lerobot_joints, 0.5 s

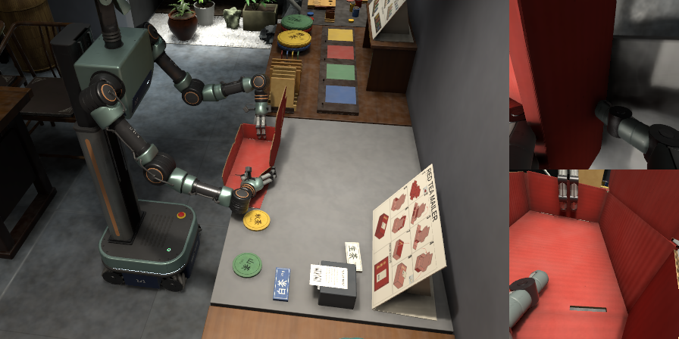R joints 32 10 47 87 -83 -25, 612 -107 827, 20 96 -22, 95 -14 26, 89, tips 0 -54 146, 12 53 147, -12 53 147. L joints 30 2 80 33 -101 -84, 586 134 829, 10 -51 -85, 6 86 -51, 5, tips 0 9 143, 12 -13 145, -12 -14 145. Torso joints 667. Base. Camera 795 -1454 2054, -11 74 -67, 99 14 -1
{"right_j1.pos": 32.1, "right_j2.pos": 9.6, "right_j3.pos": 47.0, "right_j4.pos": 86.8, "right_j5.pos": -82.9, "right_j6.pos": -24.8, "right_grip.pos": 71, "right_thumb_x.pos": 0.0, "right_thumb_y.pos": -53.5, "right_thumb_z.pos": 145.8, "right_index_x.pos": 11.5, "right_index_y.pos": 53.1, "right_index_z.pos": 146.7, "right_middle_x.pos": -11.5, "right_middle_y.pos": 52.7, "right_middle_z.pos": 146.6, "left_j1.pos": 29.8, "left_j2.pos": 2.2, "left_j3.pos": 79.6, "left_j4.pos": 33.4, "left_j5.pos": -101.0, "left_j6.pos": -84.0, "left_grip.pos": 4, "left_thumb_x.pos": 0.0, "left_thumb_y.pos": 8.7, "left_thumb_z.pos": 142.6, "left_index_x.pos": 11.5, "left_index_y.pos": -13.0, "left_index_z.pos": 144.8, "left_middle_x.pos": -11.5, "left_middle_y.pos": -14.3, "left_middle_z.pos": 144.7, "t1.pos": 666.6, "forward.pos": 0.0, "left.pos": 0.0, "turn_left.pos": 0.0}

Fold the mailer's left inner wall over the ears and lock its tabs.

{"right_j1.pos": 31.1, "right_j2.pos": 9.3, "right_j3.pos": 46.3, "right_j4.pos": 85.5, "right_j5.pos": -80.9, "right_j6.pos": -29.3, "right_grip.pos": 75, "right_thumb_x.pos": 0.0, "right_thumb_y.pos": -61.9, "right_thumb_z.pos": 145.3, "right_index_x.pos": 11.5, "right_index_y.pos": 47.1, "right_index_z.pos": 146.6, "right_middle_x.pos": -11.5, "right_middle_y.pos": 53.1, "right_middle_z.pos": 146.7, "left_j1.pos": 30.3, "left_j2.pos": 0.2, "left_j3.pos": 78.4, "left_j4.pos": 27.4, "left_j5.pos": -101.2, "left_j6.pos": -85.6, "left_grip.pos": 0, "left_thumb_x.pos": 0.0, "left_thumb_y.pos": -18.4, "left_thumb_z.pos": 125.6, "left_index_x.pos": 11.5, "left_index_y.pos": 5.8, "left_index_z.pos": 136.7, "left_middle_x.pos": -11.5, "left_middle_y.pos": 3.5, "left_middle_z.pos": 135.7, "t1.pos": 665.6, "forward.pos": 0.1, "left.pos": 0.0, "turn_left.pos": 0.0}
